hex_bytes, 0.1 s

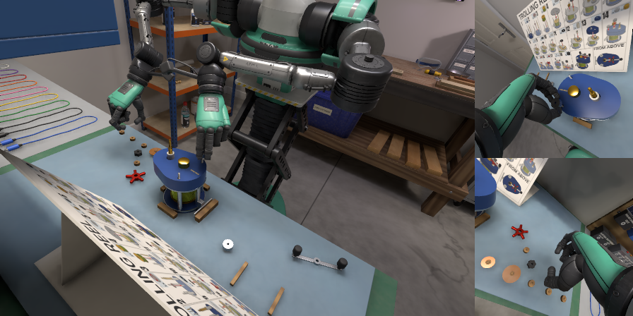R -280 413 643, 0 100 0, -57 0 -82, 18, tips 17 24 106, 17 70 108, 7 43 74, -10 41 66, -21 39 59. L -42 356 484, -1 100 -2, -16 2 99, 16, tips 15 -32 124, 24 -63 126, 6 -63 125, -10 -43 56, -22 -42 51. Base. Camera 525, 8 60 79, 99 -12 0

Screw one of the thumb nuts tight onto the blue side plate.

800800800800800800CF9800800800800800800800800800800800800800800800800800800800800800FD6800800800800800800800800800800800800800800800800800800
